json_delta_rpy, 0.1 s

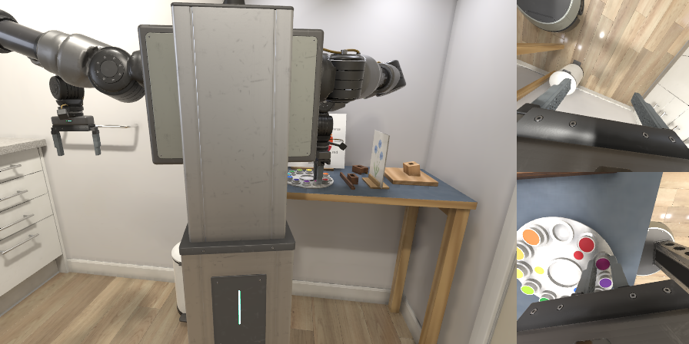R 354 -315 850, 0 0 -100, -100 -4 0, 25. L 342 533 974, 0 0 -100, 0 100 0, 110. Base. Camera -603 3 1170, 95 -9 -28, -9 -100 0

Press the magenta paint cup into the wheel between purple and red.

{"right": {"position": {"x": 0.0, "y": 0.1, "z": -3.5}, "grip": 0.13}}
